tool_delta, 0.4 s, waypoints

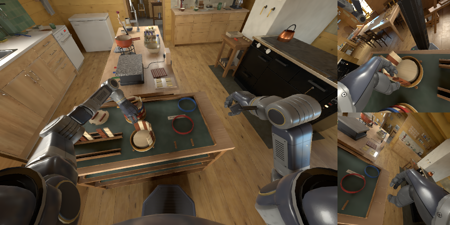R 270 384 320, 0 98 21, 1 -21 98, 23, tips 15 28 124, 24 66 125, 7 66 125, -10 40 66, -22 39 59. L -236 595 407, 0 100 -1, -80 1 60, 23, tips 15 -28 125, 24 -66 126, 7 -66 125, -10 -41 60, -22 -40 55. Base. Head 0 52. Camera 772, 0 78 62, 100 0 0

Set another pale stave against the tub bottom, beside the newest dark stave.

R501500500500500500500t500500500i500500500m500500500r500501499l500500500 L534530501501500437501t500501500i500500500m500500500r500500504l501501505 B500500500
